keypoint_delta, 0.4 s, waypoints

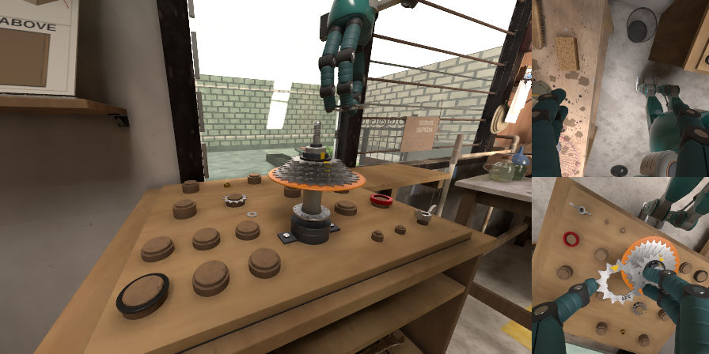R 124 -32 304, 0 100 -10, -63 -7 -77, 54, tips 0 -36 145, 12 35 147, -12 35 147. L -419 -181 -101, 0 100 0, 87 0 50, 126, tips 0 75 145, 12 -74 147, -12 -74 147. Base. Head -30 16. Camera 180, 0 27 96, 100 0 0

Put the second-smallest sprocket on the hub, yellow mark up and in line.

R450517459507497454488501529t500503499i500497500m500497500 L500500500 B500500500
